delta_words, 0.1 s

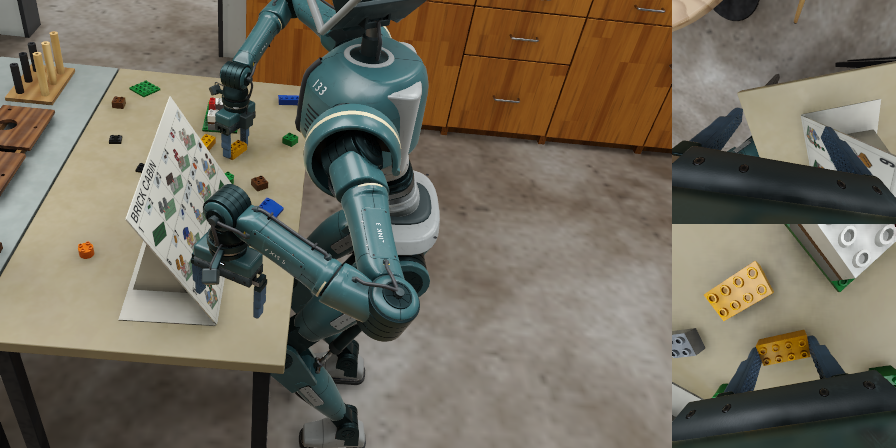R -168 1023 1496, 0 100 -1, 52 1 85, 63. L -106 903 843, 1 100 0, -90 1 43, 110. Base. Camera 1802, 6 64 76, 100 -10 0

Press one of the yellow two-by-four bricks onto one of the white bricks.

R down 1 close 8 L right 0 B500500500
